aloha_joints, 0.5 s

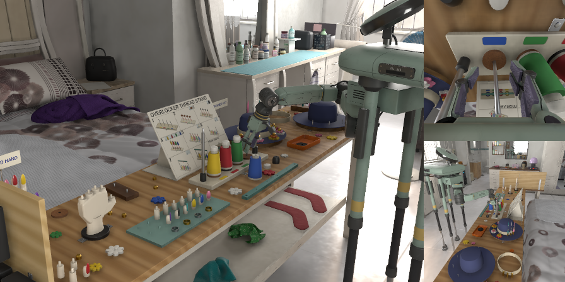R joints 48 95 -87 121 -100 77 -122, 705 128 77, 31 14 -94, -31 95 4, 63. Torso joints 615. Base. Camera -827 1458 786, 76 -56 -32, -59 -81 0
[0.837, 1.658, -1.525, 2.118, -1.743, 1.336, -2.132, 0.52, 0.615, 0.000, 0.000, 0.000]

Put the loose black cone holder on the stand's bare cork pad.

[0.937, 1.695, -1.503, 2.131, -1.460, 1.528, -2.259, 0.39, 0.612, 0.000, 0.000, 0.000]
